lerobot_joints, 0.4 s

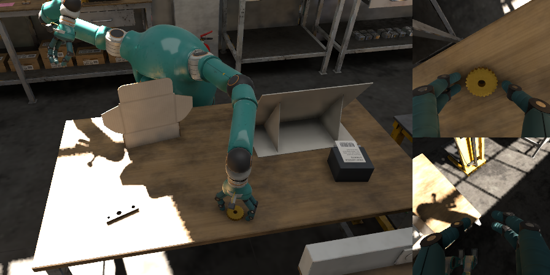R joints 113 97 -30 135 -75 102 -20, 401 -259 260, 57 0 -82, -1 -100 0, 36, tips 0 -27 145, 12 26 147, -12 26 147. L joints 124 86 -124 48 -55 78 -100, 534 622 17, -1 1 -100, 18 -98 -1, 72, tips 0 45 145, 12 -44 147, -12 -44 146. Torso joints 371. Base. Camera 1141 869 902, -65 -38 -66, -50 86 0
{"right_j1.pos": 113.1, "right_j2.pos": 97.3, "right_j3.pos": -29.7, "right_j4.pos": 135.3, "right_j5.pos": -75.3, "right_j6.pos": 102.5, "right_j7.pos": -19.5, "right_grip.pos": 29, "right_thumb_x.pos": 0.0, "right_thumb_y.pos": -27.1, "right_thumb_z.pos": 145.1, "right_index_x.pos": 11.5, "right_index_y.pos": 26.2, "right_index_z.pos": 146.5, "right_middle_x.pos": -11.5, "right_middle_y.pos": 25.9, "right_middle_z.pos": 147.0, "left_j1.pos": 124.0, "left_j2.pos": 85.6, "left_j3.pos": -123.6, "left_j4.pos": 47.5, "left_j5.pos": -55.1, "left_j6.pos": 78.1, "left_j7.pos": -100.4, "left_grip.pos": 57, "left_thumb_x.pos": 0.0, "left_thumb_y.pos": 45.3, "left_thumb_z.pos": 145.3, "left_index_x.pos": 11.5, "left_index_y.pos": -44.1, "left_index_z.pos": 146.9, "left_middle_x.pos": -11.5, "left_middle_y.pos": -44.3, "left_middle_z.pos": 146.4, "t1.pos": 371.0, "forward.pos": 0.0, "left.pos": 0.0, "turn_left.pos": 0.0}

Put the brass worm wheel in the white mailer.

{"right_j1.pos": 113.2, "right_j2.pos": 97.0, "right_j3.pos": -29.8, "right_j4.pos": 135.2, "right_j5.pos": -75.4, "right_j6.pos": 102.7, "right_j7.pos": -19.4, "right_grip.pos": 29, "right_thumb_x.pos": 0.0, "right_thumb_y.pos": -27.7, "right_thumb_z.pos": 145.0, "right_index_x.pos": 11.5, "right_index_y.pos": 26.6, "right_index_z.pos": 147.0, "right_middle_x.pos": -11.5, "right_middle_y.pos": 26.0, "right_middle_z.pos": 147.0, "left_j1.pos": 123.3, "left_j2.pos": 85.5, "left_j3.pos": -123.4, "left_j4.pos": 47.5, "left_j5.pos": -54.8, "left_j6.pos": 77.5, "left_j7.pos": -100.5, "left_grip.pos": 51, "left_thumb_x.pos": 0.0, "left_thumb_y.pos": 40.5, "left_thumb_z.pos": 145.2, "left_index_x.pos": 11.5, "left_index_y.pos": -40.1, "left_index_z.pos": 146.5, "left_middle_x.pos": -11.5, "left_middle_y.pos": -39.8, "left_middle_z.pos": 146.4, "t1.pos": 370.8, "forward.pos": 0.0, "left.pos": -0.1, "turn_left.pos": 0.0}
